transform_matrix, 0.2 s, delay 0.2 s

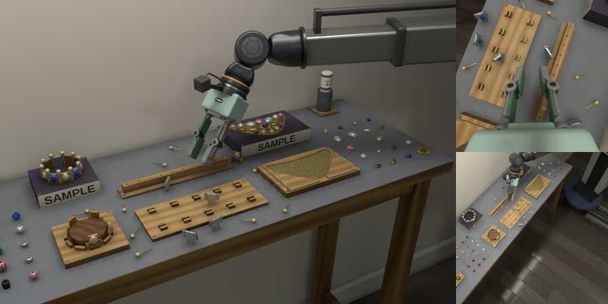R 923 -109 935, 55 31 -78, 55 -84 5, 24. Base. Camera 1120 754 1447, -24 -83 -50, -96 28 0
matrix: 0.632 0.547 0.549 0.923 0.454 -0.835 0.310 -0.109 0.628 0.054 -0.776 0.935; gripper: 0.024
base: 0.000 0.000 0.000

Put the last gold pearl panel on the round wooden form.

matrix: 0.579 0.702 0.414 0.836 0.573 -0.712 0.406 -0.169 0.580 0.002 -0.815 0.914
base: 0.000 0.000 0.001
